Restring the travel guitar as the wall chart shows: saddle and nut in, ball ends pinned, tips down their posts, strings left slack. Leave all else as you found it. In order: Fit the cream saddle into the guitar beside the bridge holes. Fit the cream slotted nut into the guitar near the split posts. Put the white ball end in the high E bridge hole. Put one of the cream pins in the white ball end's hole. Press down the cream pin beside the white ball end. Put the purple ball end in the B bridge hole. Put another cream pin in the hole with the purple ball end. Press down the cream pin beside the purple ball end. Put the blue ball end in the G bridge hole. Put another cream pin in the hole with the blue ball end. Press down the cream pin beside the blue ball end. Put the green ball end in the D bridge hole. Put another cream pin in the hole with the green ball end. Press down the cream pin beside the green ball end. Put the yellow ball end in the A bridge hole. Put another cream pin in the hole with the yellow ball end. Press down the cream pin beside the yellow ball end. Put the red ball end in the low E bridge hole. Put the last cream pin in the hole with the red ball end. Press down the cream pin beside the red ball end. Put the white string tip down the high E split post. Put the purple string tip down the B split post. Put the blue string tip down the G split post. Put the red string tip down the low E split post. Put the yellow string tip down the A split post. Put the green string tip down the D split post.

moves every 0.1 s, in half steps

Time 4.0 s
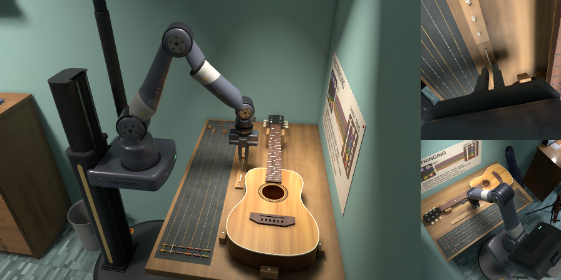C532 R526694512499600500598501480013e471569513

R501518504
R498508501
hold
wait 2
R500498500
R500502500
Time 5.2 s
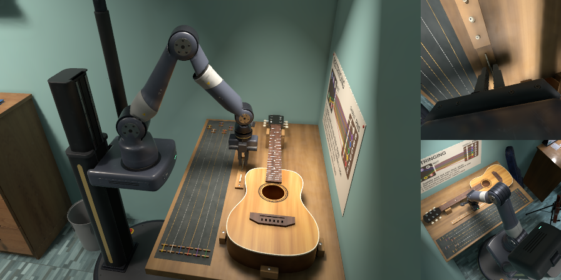C532 R526700513500600500598500480013e475572513

R499506498
hold
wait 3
R497498500
hold
R496498498
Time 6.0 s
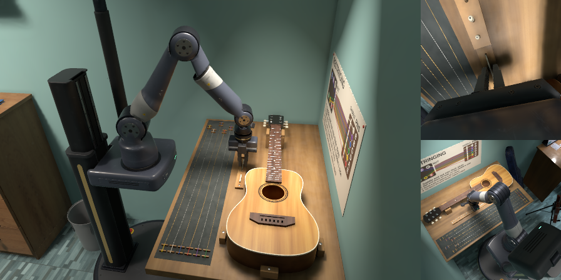C532 R526701513500600500598500480013e476573513

hold
R499498498
hold
R500498500500500500488
hold
hold
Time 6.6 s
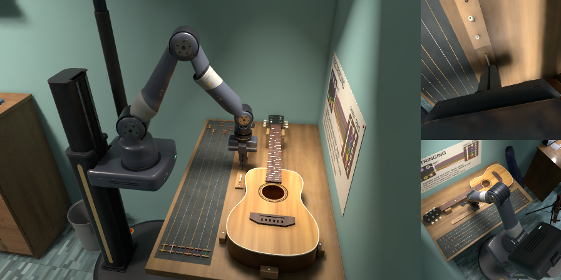C532 R526701513500600500598500480002e476573513

hold
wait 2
R499494498
R497486497500502500500
R498470491500508500500
R497454484498514501500
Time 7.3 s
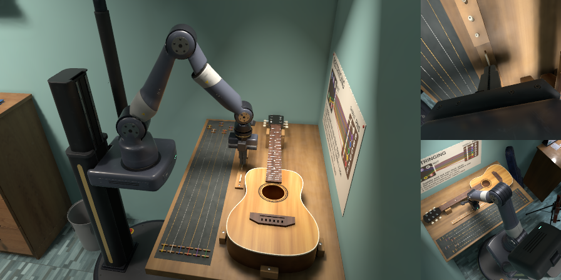C532 R526696512500600500597500476002e473571513

R498438473500524500500
R496428461500532500500
R497430453500534500500
R499440449501536502500
R504460439504536502500
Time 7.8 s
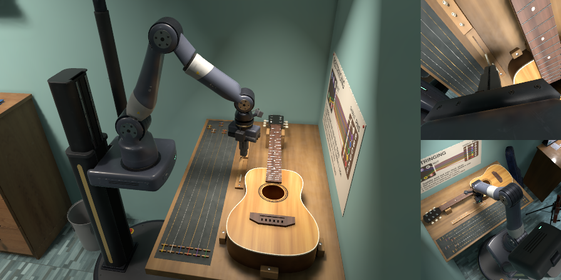C532 R525679502500600501587500450002e462564509

R509480433504536502500
R511492426504538502500
R512496424506536500500
R512496424506536500500
R512496424504536502500
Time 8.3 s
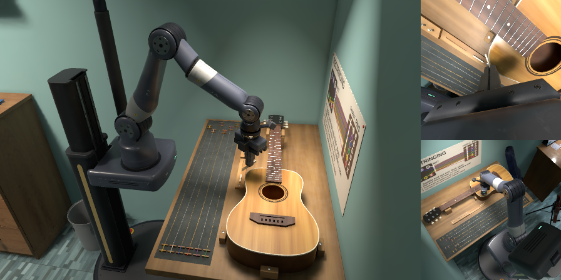C532 R529676480500600506562505422002e464566499

R512494424503536500500
R511494423504536499500
R511494423506538500500
R512496424506538500500
R512496424506536500500
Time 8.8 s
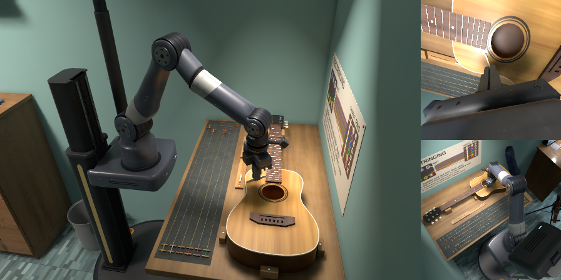C532 R532675458502599511531510405002e468571488

R512496424506536500500
R514496423506536500500
R512494424506536500500
R512494427504536502500
R513496426503536500500
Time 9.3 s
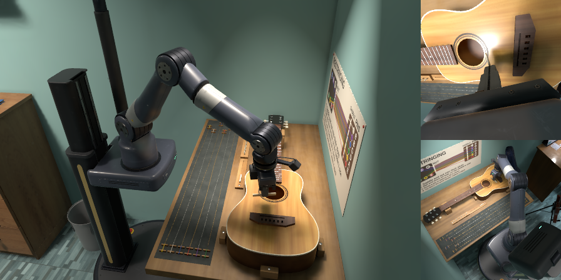C532 R536674437506599515496515401002e471579476

R513502432504530499500
R509506440504524499500
R510514453500514500500
R510520465500506500500
R506518479
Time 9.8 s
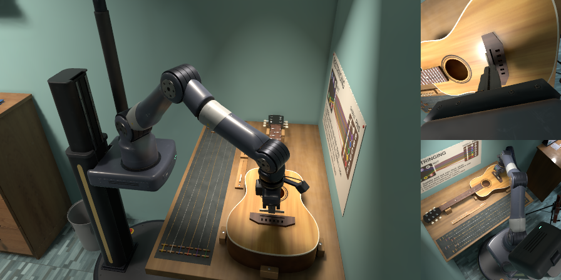C532 R539678424508598516481518403002e475588467

R502510487
R500504494
hold
hold
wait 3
R498498504
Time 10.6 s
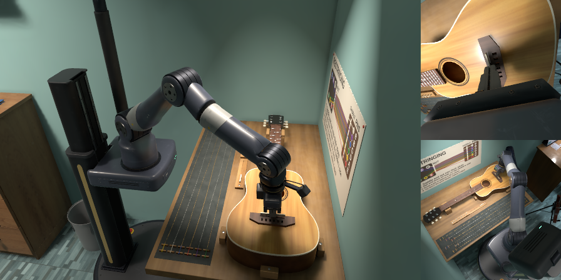C532 R540679422508598516481518403002e475590465

hold
hold
hold
hold
R501502502
R501506502
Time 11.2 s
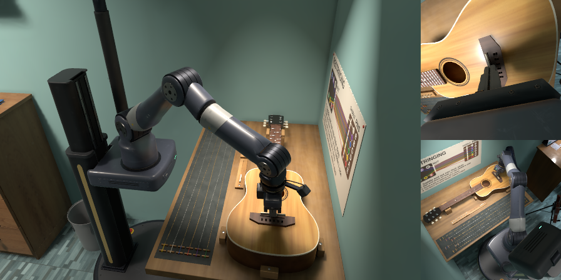C532 R540680423508598516481518403002e476590466

R500508500
R498506501
R498498501
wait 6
R497500500
R495502497
